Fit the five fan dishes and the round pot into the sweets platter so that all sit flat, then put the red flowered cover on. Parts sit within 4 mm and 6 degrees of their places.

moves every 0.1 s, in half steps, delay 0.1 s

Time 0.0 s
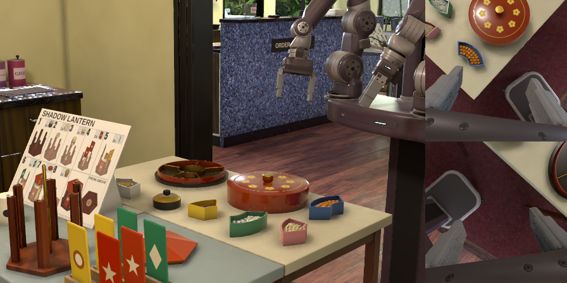C513 R569582767491597476401488491094e622479798 L605570681450587502520509598094e670478721

hold
B502498501
B507492503
B515484507
B523476511
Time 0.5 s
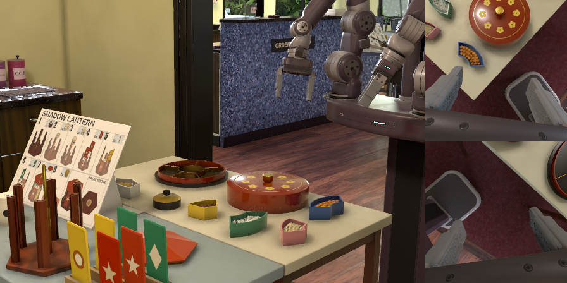C513 R567581767490597476401488491094e620479798 L604570681450587502520509598094e668478721

B530469514
B536462516
B541457519
B544454521
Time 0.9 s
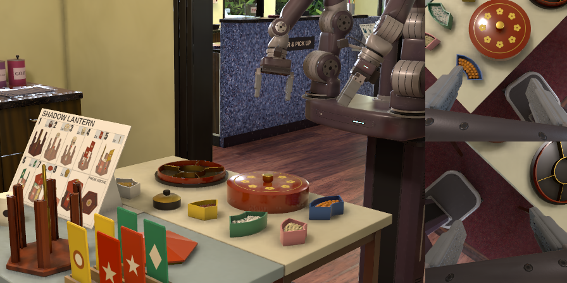C513 R548582767492597475402488487094e602479801 L588570684450587500516509598094e653478725

B546452522
B548451522
B548450522
L498500499 B547452521
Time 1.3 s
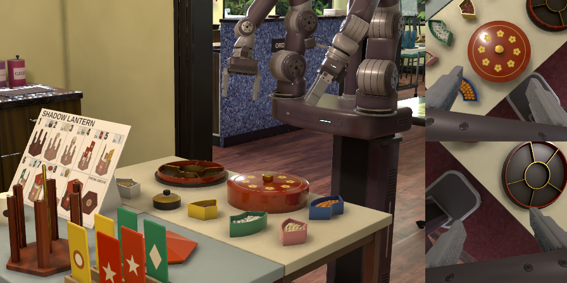C513 R520582767494597475403488480094e573479803 L566570686450587497509509599094e629478731

B544455520
B539459518
B534464516
B528470513
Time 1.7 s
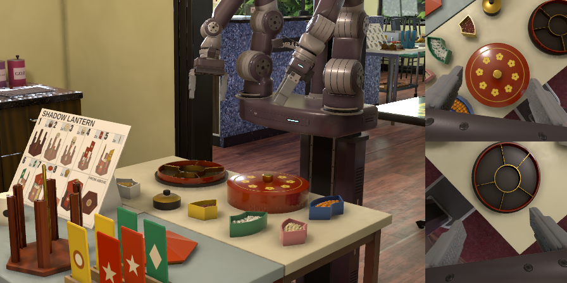C513 R494582764495597475404489475094e545479804 L544570686451587494504509600094e605478736

B521477510
B513485507
B506494503
hold
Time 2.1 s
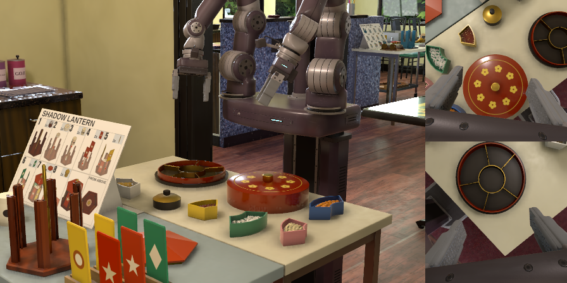C513 R483582763496597474405489472094e530479804 L535570686451587493501509600094e592478738

hold
hold
hold
hold
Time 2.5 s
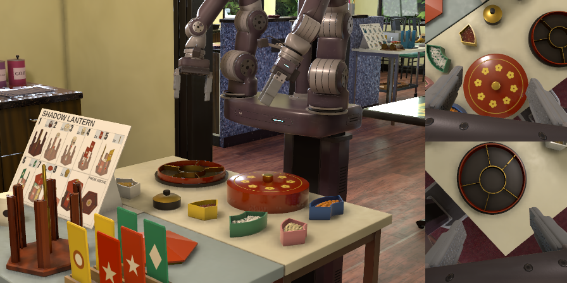C513 R484582763496597475405488472094e530479804 L536570686451587493501509600094e592478737

R499502502 L499502502
R500512500e500514500 L500514500e500514500
R501528498e500532500 L501530498e500532500
R501544498e498544499 L501544498e500544500
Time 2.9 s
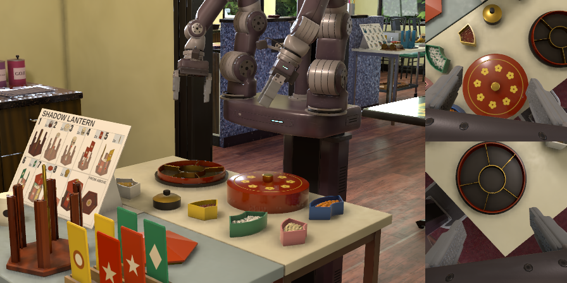C513 R484584763496597474405488472094e529480804 L536573686451587493501509600094e592479737

R500554500e494546495 L500552500e498544496
R499554502e494544495 L500554500e497544495
R499548502e497544498 L500546500e500544497
R500542500e502544501 L500540500e502544501
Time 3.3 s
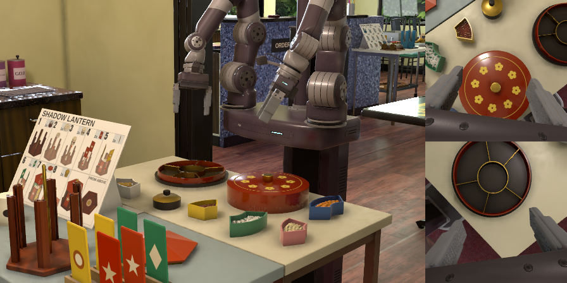C513 R484595763496597474405489472094e528489803 L536584686451587493501509600094e591488736

R500540500e503544502 L500540500e502544501
R502538501e505544504 L500540500e500544503
R500530500e511542506 L500530500e505542509
Re509526505 L500514500e504526508
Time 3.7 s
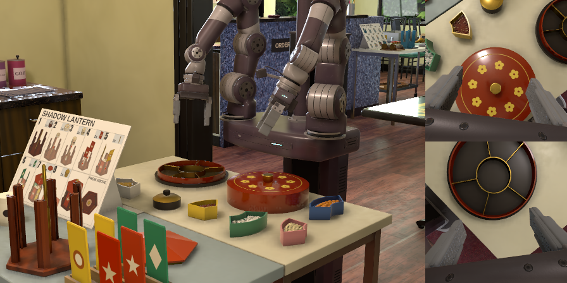C513 R484604763496597474405489472094e529498803 L536592686451587493501509600094e591498736

R500502500
hold
hold
hold
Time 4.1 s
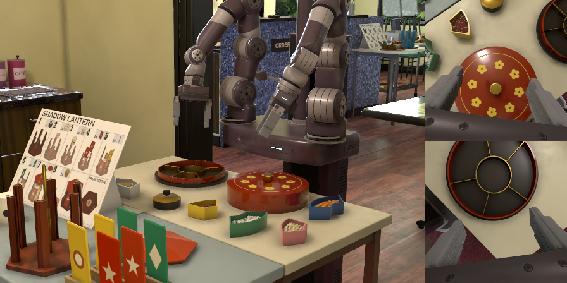C513 R484604763496597474405488472094e530502804 L536593686451587493501509600094e592501737

R502500494502492501491 L505502497497506498491
R503500487502480504500 L512504494492514494500
R504502475505460506500 L521510486486528489500
R506502467507444511500 L530516478480540484500
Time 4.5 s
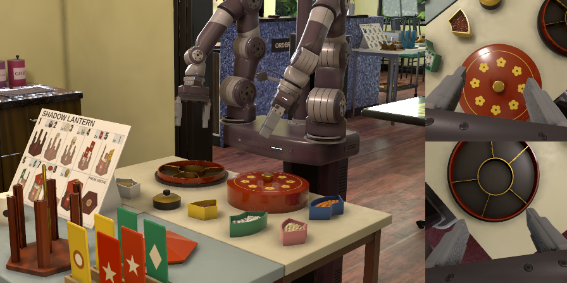C513 R484605760497597476410487458085e528502803 L538594685454588493512514598085e591501736

R506502459507434513500 L537518473475548480500
R507502455507428513500 L541518471473554479500
R509502453507426513500 L543520470476558479500
R509502453507428513500 L543520470479558478500
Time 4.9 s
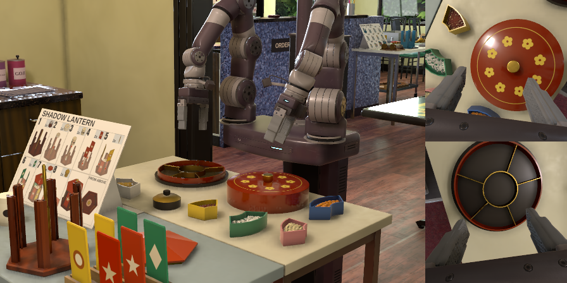C513 R485605753499598480438484423085e523501800 L545597680462592492545526585085e589501734

R507502455507430513500 L543520470479560478500
R507502455507430513500 L543520470480560480500
R506502454506432515500 L542520472483562479500
R506502454506434515500 L542520472486562479500
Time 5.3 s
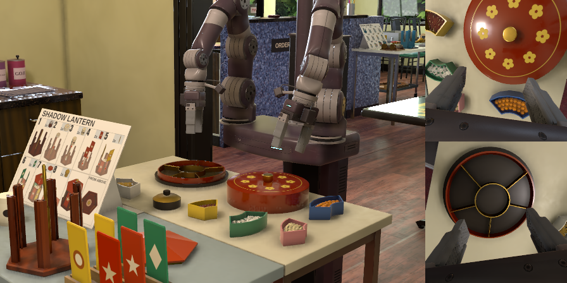C513 R487606743498599485487485402085e518502794 L554602673472596493580527554085e587501727

R507502455507434513500 L542518472488564480500
R506502454507434513500 L544518473489566481500
R506502454506436512500 L542518472491566483500
R506502454505438514500 L542518472492566481500
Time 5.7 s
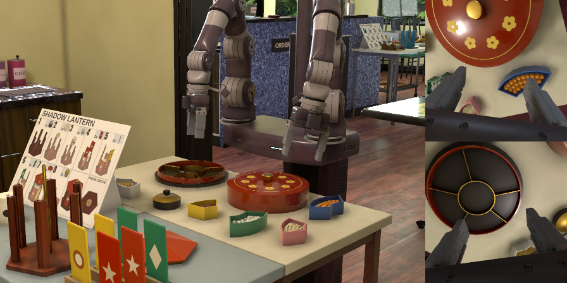C513 R488607732494599489541493409085e515504784 L564606666484599496599516502085e586503718

R504500455506440515500 L544518473494566482500
R504500455506440515500 L544518473495568484500
R506502454509440515500 L541526474497566485500
R506502454509440515500 L538538474500564484500
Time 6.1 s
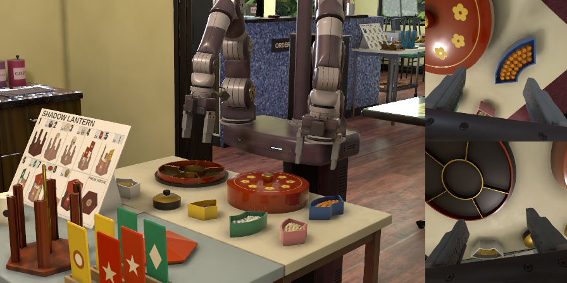C513 R489607723489599490573502432085e514505779 L572610661493600498592506460085e585504712

R504500455509442515500 L532554479501552488500
R504500455506444515500 L524564486501540493500
R504502455509444515500 L515554494499524494500
R504502455509444515500 L506536499
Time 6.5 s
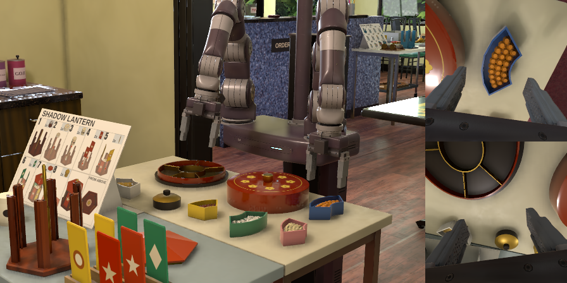C513 R490608712481598491595516474085e515508769 L578622657499600501572501430085e584511698

R504500455509446515500 L500518503
R504500455509446517500
R503500454509446517500 L500498503
R503500454509448517500
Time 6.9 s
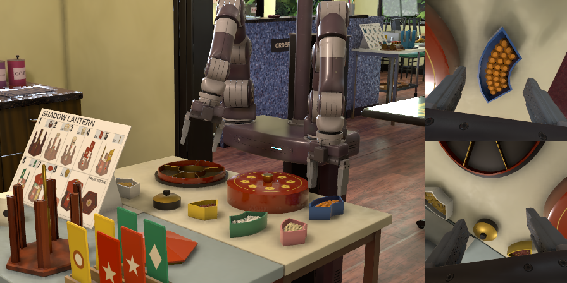C513 R491608702474596490595527515085e516511762 L578625657500600500571500430085e584512697

R503500454512448517500
R504500455512448517500
R504500455511450519500
R506498454511452519500
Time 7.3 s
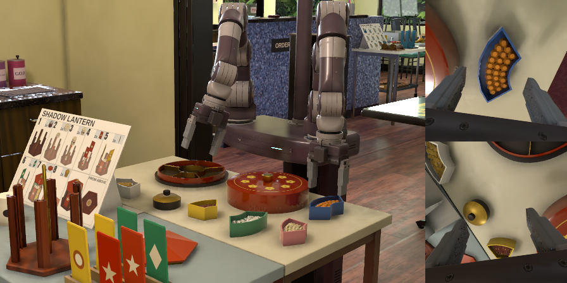C513 R491608693468594488581534547085e517514757 L578625656500600500572500430085e584512697

R504498452511452519500
R503500454512452520500
R502500456514452521500
R504500455514454521500
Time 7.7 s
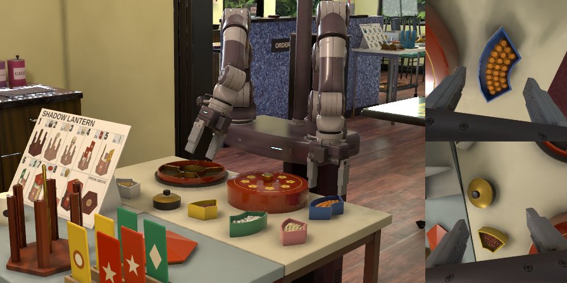C513 R492609681459590484550537578085e520520749 L578625657500600500572500430085e584512697

R506498454514456521500
R504498452514456521500
R503500454514456521500
R503500454516456522500
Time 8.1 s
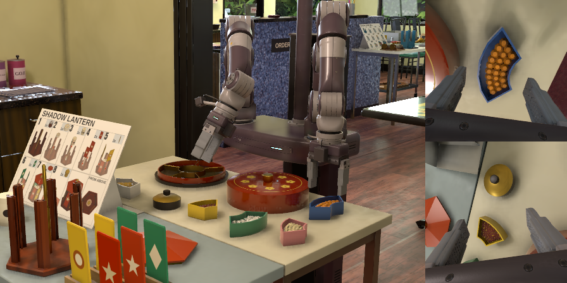C513 R493609671452585479517532593085e522525743 L578625657500600500572500430085e584512697

R504498452516458522500
R504498452516458522500
R504498455514460524500
R504500455516460525500
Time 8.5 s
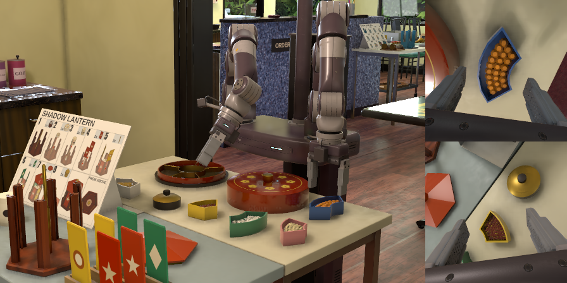C513 R494609661446580474487522597085e524530738 L578625657500600500572500430085e584511697

R504508452516462525500
R504520455516464525500
R503542464512472520500
R501556476509480515500
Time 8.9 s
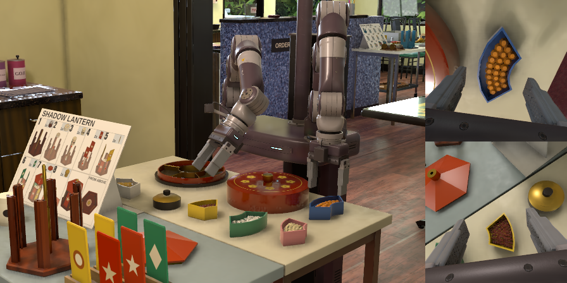C513 R495612651440574469459505591085e526538732 L578625657500600500572500430085e584511697

R501552488504488508500
R500538497
R502518501
R500504503500500500500
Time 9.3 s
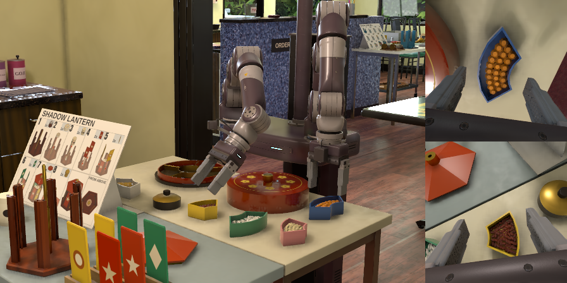C513 R495623649439572467452500588085e527546728 L578625657500600500572500430085e584511697

R500498503
hold
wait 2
R499496504
R501496506 L499496504
